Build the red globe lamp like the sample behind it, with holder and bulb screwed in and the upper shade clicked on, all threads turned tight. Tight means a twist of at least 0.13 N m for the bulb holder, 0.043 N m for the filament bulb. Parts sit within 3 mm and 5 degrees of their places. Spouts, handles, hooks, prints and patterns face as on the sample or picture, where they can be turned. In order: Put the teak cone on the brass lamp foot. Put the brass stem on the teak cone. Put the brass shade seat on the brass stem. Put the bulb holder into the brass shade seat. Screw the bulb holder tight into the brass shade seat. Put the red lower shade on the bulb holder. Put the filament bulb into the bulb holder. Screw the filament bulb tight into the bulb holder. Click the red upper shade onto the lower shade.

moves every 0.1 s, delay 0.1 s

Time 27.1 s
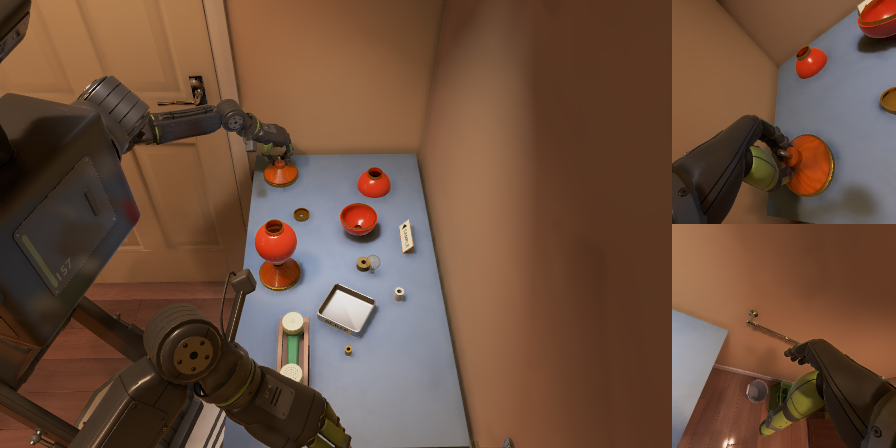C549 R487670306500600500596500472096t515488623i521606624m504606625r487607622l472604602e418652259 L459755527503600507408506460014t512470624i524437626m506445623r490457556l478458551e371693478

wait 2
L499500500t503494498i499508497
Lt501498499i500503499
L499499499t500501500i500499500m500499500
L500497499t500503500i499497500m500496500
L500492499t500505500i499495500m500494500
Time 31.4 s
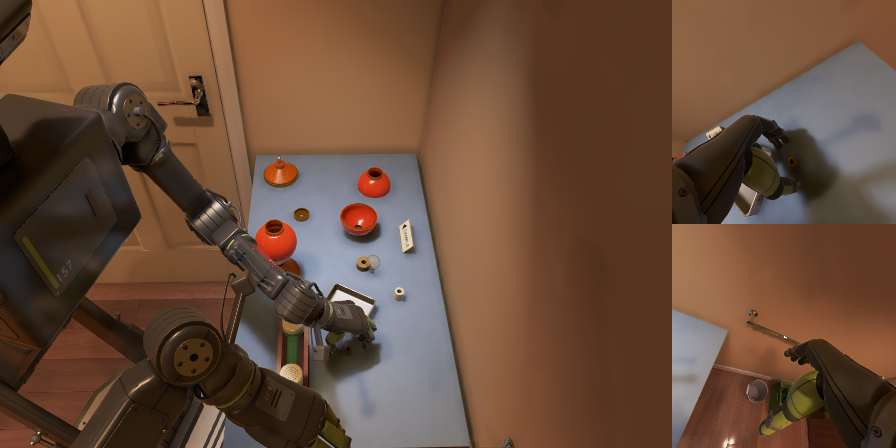C549 R487670306500600500596500472096t515488623i521606624m504606625r487607622l472604602e418652259 L508757384500600500405500469050t515486624i524420625m506421625r490460566l478461559e432714434

hold
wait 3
L499499502
hold
hold
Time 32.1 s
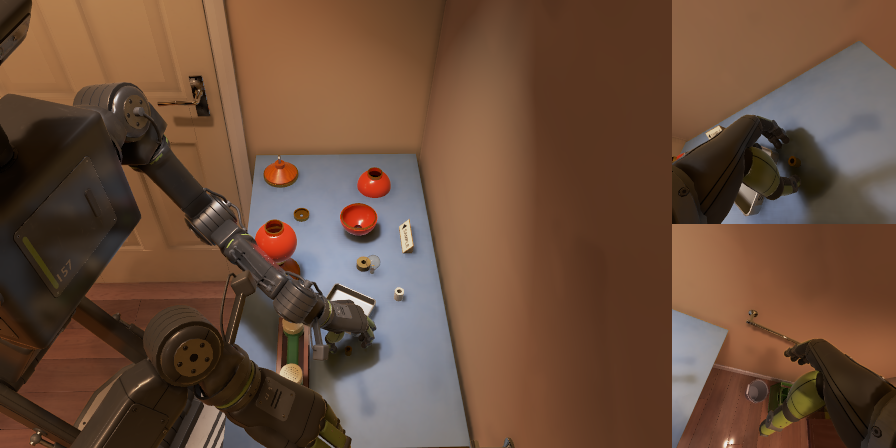C549 R487670306500600500596500472096t515488623i521606624m504606625r487607622l472604602e418652259 L508757385500600500405500469050t515486624i524420625m506421625r490460566l478461559e432714435

hold
L500500501t500495500i500505500m501505500
L500502501
L499504501t500495500i500505500
L499504501t500496500i500505500m500505500
L499504501t500496500i500505500m500505500
